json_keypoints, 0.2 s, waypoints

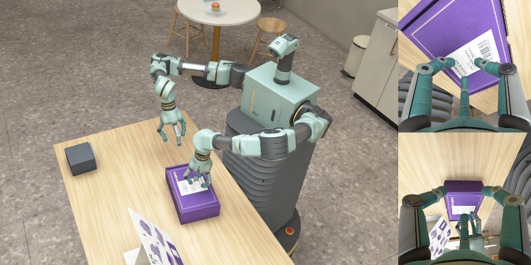R 431 -201 980, -1 27 -96, -65 73 21, 74, tips 0 -45 147, 39 22 147, -39 22 147. L 472 -2 911, 3 -7 -100, 92 -40 6, 42, tips 0 30 146, 25 -15 146, -25 -14 146. Base. Camera 1201 770 2127, -51 -54 -67, -75 66 4
{"right": {"points": [432.0, -234.2, 1095.4, 461.3, -235.7, 969.9, 400.3, -167.1, 990.0], "thumb": [0.0, -45.3, 146.9], "index": [39.0, 22.4, 146.8], "middle": [-38.8, 22.3, 146.7]}, "left": {"points": [468.2, 6.7, 1030.2, 500.0, -14.4, 912.3, 443.1, 10.4, 908.8], "thumb": [0.0, 29.6, 146.3], "index": [25.0, -14.8, 146.3], "middle": [-24.9, -14.2, 146.1]}, "base": [0.0, 0.0, 0.000]}

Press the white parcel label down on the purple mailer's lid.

{"right": {"points": [431.9, -233.9, 1095.5, 461.2, -235.7, 969.9, 400.1, -166.9, 990.0], "thumb": [0.0, -45.4, 146.8], "index": [39.2, 22.4, 146.8], "middle": [-39.3, 22.1, 146.7]}, "left": {"points": [462.7, 0.9, 1014.6, 495.6, -20.3, 896.8, 437.2, 5.1, 893.2], "thumb": [0.0, 29.8, 146.1], "index": [25.9, -15.4, 146.5], "middle": [-25.9, -14.7, 146.4]}}
